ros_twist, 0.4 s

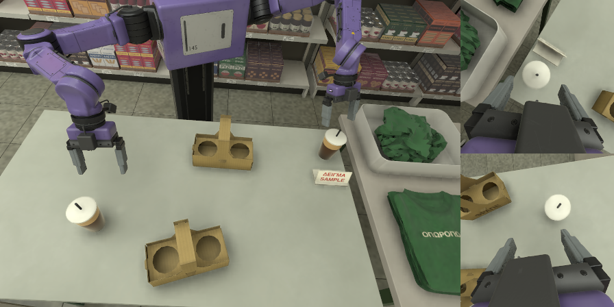R 545 -446 198, 38 -13 -92, -36 -93 -1, 94. L 604 297 172, 42 -3 -91, -8 -100 0, 94. Base. Camera 981 -317 767, -51 28 -81, 40 91 7

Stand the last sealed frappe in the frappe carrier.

right_twist: {linear: {x: 0.041, y: -0.158, z: -0.058}, angular: {x: -0.03, y: -0.03, z: 0.05}}
right_gripper: {position: 0.094}
left_twist: {linear: {x: 0.000, y: 0.002, z: -0.002}, angular: {x: 0.00, y: 0.00, z: 0.00}}
left_gripper: {position: 0.094}
cmd_vel: {linear: {x: 0.000, y: 0.000}, angular: {z: 0.000}}
